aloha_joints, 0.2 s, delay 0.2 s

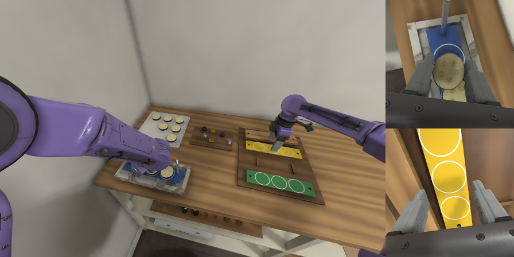R joints 115 53 51 76 -44 -91 -31, 574 -409 925, 0 0 -100, -95 30 0, 66. L joints 151 -9 24 120 -56 -53 -31, 479 188 942, 40 49 -78, 78 -63 0, 46. Torso joints 725. Base. Head -3 43. Camera 133 -5 1447, 73 -4 -68, -5 -100 0
[2.641, -0.159, 0.428, 2.094, -0.978, -0.923, -0.546, 0.49, 2.009, 0.933, 0.884, 1.325, -0.770, -1.583, -0.538, 0.70, 0.725, 0.000, 0.000, 0.000, -0.052, 0.749]

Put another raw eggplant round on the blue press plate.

[2.572, -0.166, 0.354, 2.062, -1.062, -0.860, -0.538, 0.47, 1.947, 0.923, 0.871, 1.318, -0.812, -1.492, -0.580, 0.70, 0.725, 0.000, 0.000, 0.000, -0.052, 0.749]
